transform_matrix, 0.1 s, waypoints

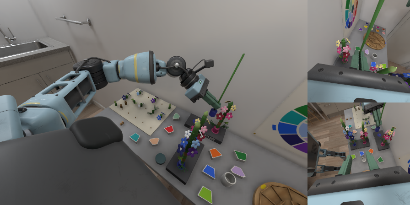R 463 -91 329, -8 67 -73, 99 12 0, 42. L 569 113 225, 23 -83 -51, -96 -26 0, 4. Base. Head 44 42. Camera 176 58 524, 53 52 -67, 70 -71 0
right matrix: -0.087 0.993 -0.081 0.463 0.729 0.118 0.675 -0.091 0.679 0.000 -0.734 0.329; gripper: 0.042
left matrix: 0.137 -0.964 0.226 0.569 -0.494 -0.264 -0.829 0.113 0.859 0.002 -0.512 0.225; gripper: 0.004
base: 0.000 0.000 0.000
head: 0.774 0.736

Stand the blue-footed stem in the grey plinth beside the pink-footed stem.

right matrix: -0.081 0.993 -0.090 0.462 0.729 0.120 0.674 -0.090 0.680 -0.011 -0.733 0.329
left matrix: 0.178 -0.936 0.303 0.584 -0.476 -0.352 -0.806 0.142 0.861 -0.001 -0.509 0.163; gripper: 0.000
base: 0.000 0.000 0.001
head: 0.770 0.735
